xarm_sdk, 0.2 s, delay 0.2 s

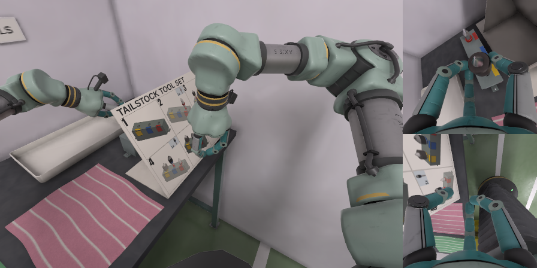R 418 -179 180, 17 0 -99, -99 0 -17, 24, tips 0 -43 146, 7 4 147, -8 4 147. L 734 4 178, 40 -71 -58, -84 -53 6, 27, tips 0 47 150, 9 -4 148, -6 -5 147. Base. Camera 108 -35 488, 74 -31 -60, -39 -92 0
right.set_servo_cartesian([417.9, -178.5, 179.9, -170.4, -0.3, -89.8])
right.set_gripper_position(143)
right.move_thumb(0.0, -43.0, 146.4)
right.move_index(7.3, 4.1, 146.7)
right.move_middle(-7.6, 3.9, 147.0)
left.set_servo_cartesian([733.7, 3.8, 178.1, 174.1, -54.2, -53.0])
left.set_gripper_position(160)
left.move_thumb(0.0, 46.5, 149.9)
left.move_index(8.6, -4.1, 148.2)
left.move_middle(-5.9, -5.4, 146.7)
base.move(0.0, 0.0, 0.0)

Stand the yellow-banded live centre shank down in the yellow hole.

right.set_servo_cartesian([417.7, -178.6, 180.0, -170.3, -0.4, -89.8])
right.set_gripper_position(139)
right.move_thumb(0.0, -43.0, 147.2)
right.move_index(6.6, 4.5, 146.2)
right.move_middle(-6.7, 4.5, 146.8)
left.set_servo_cartesian([732.3, 3.6, 169.8, 173.8, -54.3, -52.8])
left.set_gripper_position(72)
left.move_thumb(0.0, 32.6, 148.2)
left.move_index(7.6, 5.2, 145.2)
left.move_middle(-2.7, 3.9, 142.8)
base.move(0.0, 0.2, 0.0)
